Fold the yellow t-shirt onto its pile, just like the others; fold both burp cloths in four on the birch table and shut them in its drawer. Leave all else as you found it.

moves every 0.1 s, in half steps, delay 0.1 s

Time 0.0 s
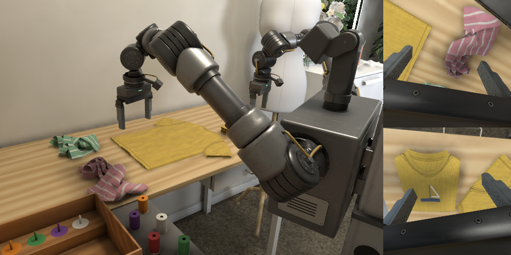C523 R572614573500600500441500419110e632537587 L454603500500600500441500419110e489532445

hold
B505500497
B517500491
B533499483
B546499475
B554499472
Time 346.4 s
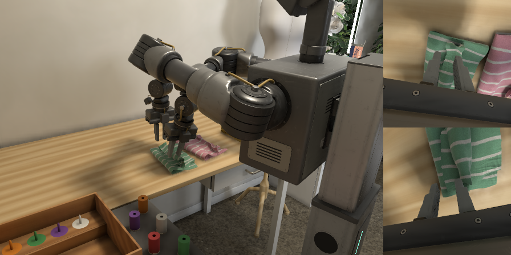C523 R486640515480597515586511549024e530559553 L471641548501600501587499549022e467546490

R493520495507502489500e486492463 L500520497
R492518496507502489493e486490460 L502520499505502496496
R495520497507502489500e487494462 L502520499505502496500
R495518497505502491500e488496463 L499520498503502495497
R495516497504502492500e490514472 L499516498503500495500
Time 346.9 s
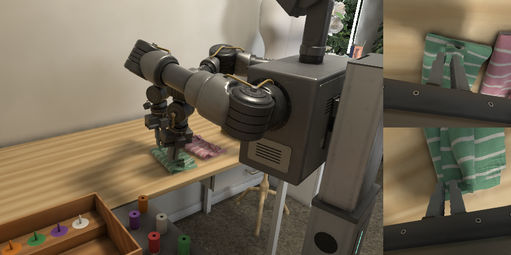C523 R484645514488597520587501548010e527557543 L472645547505600504588494547008e464550488

R496514498504502492500e491528479 L500516500
R500514500e494528489 L502514499503500497500
R500514500502500499503e499524496 L502514499
R498512501 L500510500
R500516500 L501514502
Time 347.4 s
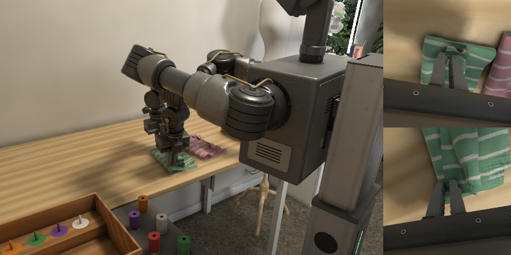C523 R483648514493597522588496547010e526562540 L471649547507600506588491547008e463552487

R501516502500500500496 L500518500
R501518502 L500518500
R500516500 L500516500
R502514499500500500497 L500512500
hold
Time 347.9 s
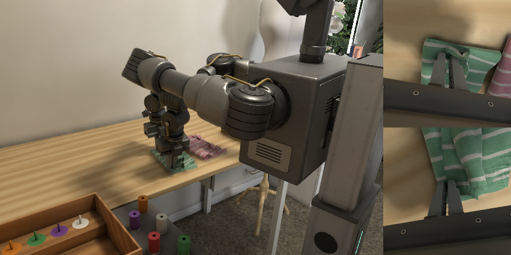C523 R483651514492597522588496547000e526565540 L471653547507600506588491547008e463555488

R498508501500500500507
hold
L500504500
hold
hold
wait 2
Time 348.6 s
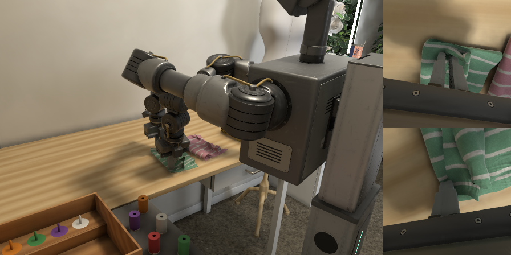C523 R483652514492597522588496547002e526565540 L471653547507600506588491547008e463555488

R501502502
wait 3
R503502503500500500507 L501504502498500501504
R505502503500500497512 L504504502498500501507
R507502505 L504504502497500503500
R507502505500500497506 L504502502497500503505
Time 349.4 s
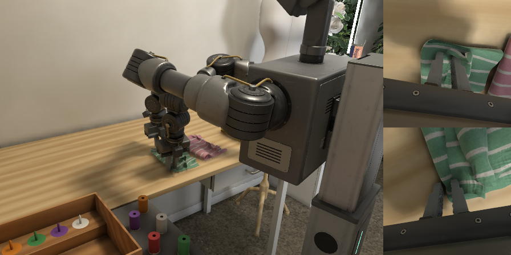C523 R484652514493597522588495547016e526565540 L472653547506600505588492547015e464555488

R507502502502500499500 L505502503
R506500501502500499505 L505502503498500501504
R506500501 L505502503498500501500
R505500503498500501505e501490507 L504502502498500504505
R505500503e502484509 L505502503
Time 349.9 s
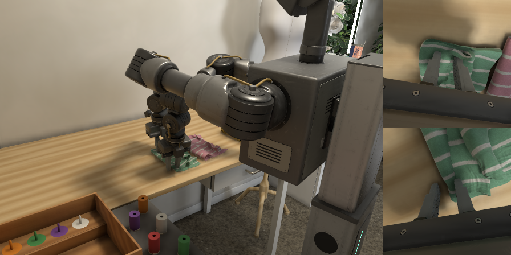C523 R485653514494597523588494547031e526565541 L473653548505600504588494547027e466555490

R507500505500500503506e501482507 L505504503498500501504
R507502502e499486506 L504504502
R505500503498500501505e502482506 L504502502498500501505
R505502503e501484507 L507502502
R507500505498500501506e502484506 L507502502498500501504
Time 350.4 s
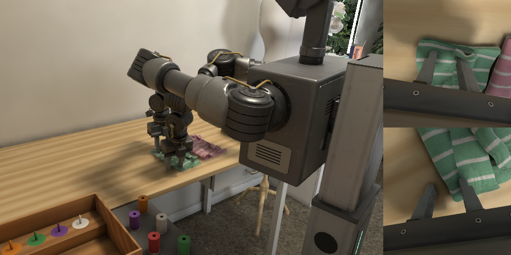C523 R487652515492597522588496547041e526560542 L474653548503600503588496547034e467555491

R507502505e501488502 L507504502
R505500503498500501505e502488506 L504502502500500500505
R505500503e502490506 L504502502
R505500503e502496506 L503502503
hold
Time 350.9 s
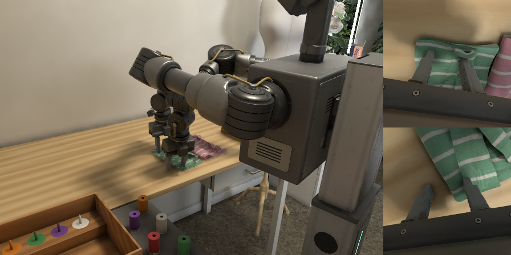C523 R488653516492597522588497547052e527558543 L475653549503600502588496547042e468555492

R503500500
L501502502
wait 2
R501496502500500500496
R503490503500500500492e501484502
R504484505e503476503
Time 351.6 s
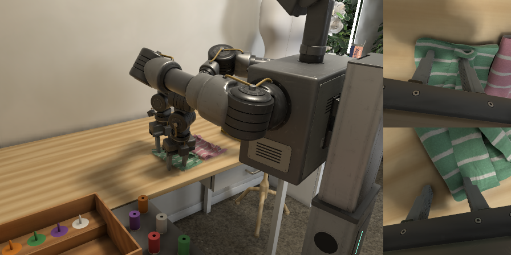C523 R489652516492597521588497547046e527557544 L475653549503600502588496547042e468555492

R504484505500500500492
R505490503500498500500
R505496506502494499493
R506500508500490497500
R508500507502490496492
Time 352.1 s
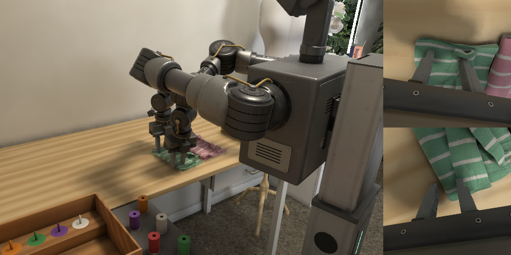C523 R490650517492597522586496550031e527554545 L475653549503600502588496547042e468555492

R508500507502490496500
R508500507502488496493
R506500508500488497500
R506500508500488497494
R508502507502490499500
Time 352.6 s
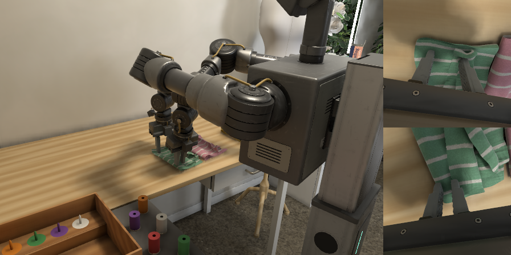C523 R491650519492597522581493558009e528553546 L475653549503600502588496547042e468555492

R507502505502490499500
R504504505
R501506502
R501510502
R500512500
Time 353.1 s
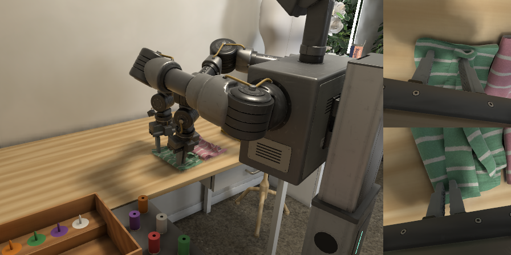C523 R492651520492597522578492562009e528554547 L475653549503600502588496547042e468555492

R500512500
R500510500
R500506500
hold
hold
R501502502498500501507 L501502502498500501504
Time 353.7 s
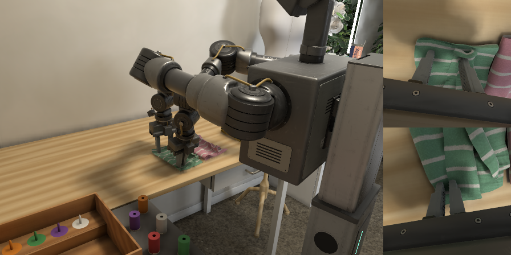C523 R492652520492597522578493562009e528555547 L475653549503600503588496547042e468555492

R501502502497500503513 L503502500498500501507
R503502503497502503500 L503502500498498501500
R503502503497502503512 L501502502500498500510
L500502500500498500500
R500504500500502503507 L500502500500498500504
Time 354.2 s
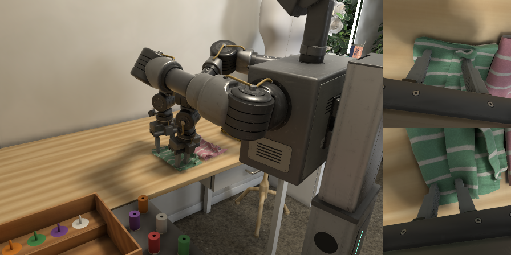C523 R493652520490597520579495561028e529555549 L475653549502600502588497548052e468555493

R501502502500502503500
R503502500498502501507 L500502500498498501505
R501502502498500501500 L498502501498496501500
R501504502498500501507 L498502501500496500504
hold
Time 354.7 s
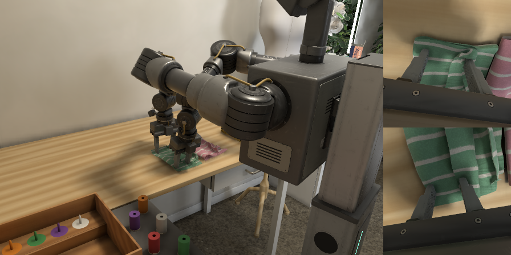C523 R493652521489597520580497561048e529555551 L476653549502600502586498550064e469555493

R503502500498502501507 L500502500500498500503
R503502500
R504502502 L500502500498498501500
hold
L500502500500498500500
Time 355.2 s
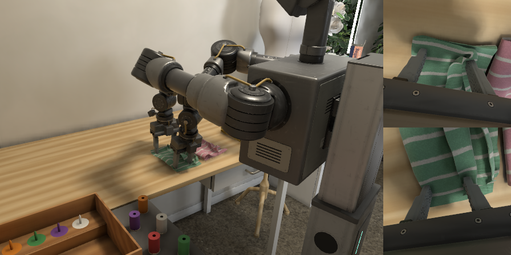C523 R494652521488597519580498560055e530555552 L476653549501600501586498551066e469555493

hold
hold
R501502502500500500506 L500502500500498500504
R501502502500502500513 L500502500500498500508
hold
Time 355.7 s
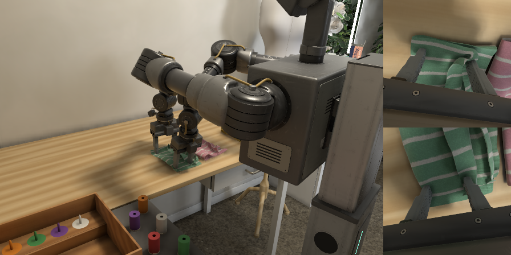C523 R494652521488597519580498559064e530555552 L476653549501600501585498552074e469555493

R503502500500502500510 L498502501500498500504
R503502500
R503502500500500500507 L498502501500496500503
R501502502
R501502502500502500507 L500500500499498498504
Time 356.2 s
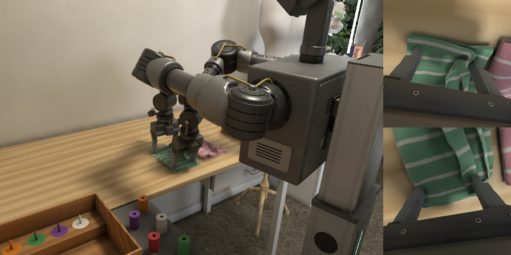C523 R495652521488597519581498559080e530555552 L476653550501600501584499554081e469556494

R501502502 L500500500499498498500
R503502500500502500507 L498502501500498500504
R504502502 L498502501500498500500
R504502502500500500507 L500502500500498500504
L500500500500496500500
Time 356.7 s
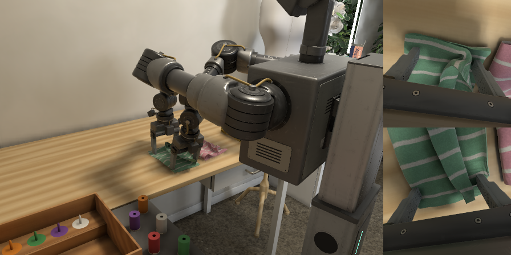C523 R495652522488597519581499558100e530555553 L476653550501600501584499555092e470556494

R501502502500502500505 L501500502502496499506
R504502502 L503500503
R505502503500500500504 L503502503500500500506
R505502503 L505502503
R505502503 L507502505
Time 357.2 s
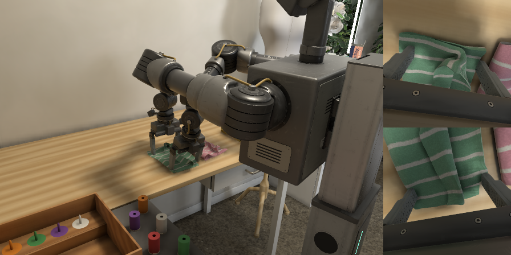C523 R496652522487597519582499558109e531555554 L476653550501600501583499556104e470556494

hold
hold
hold
L500486500
R501502502 L500472500500500500500
L500460500
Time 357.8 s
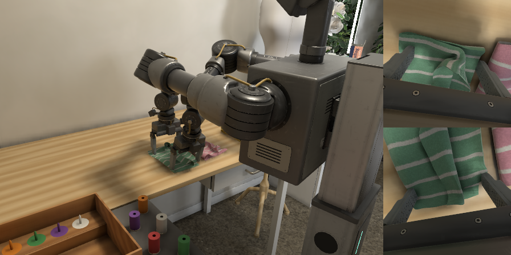C523 R497653522487597519582499558109e531555555 L477652551501600501583499556104e471554495

L500462500498500501490
L501472502498500501492
L503484503498500501481
L504490505
L504492505500498500479
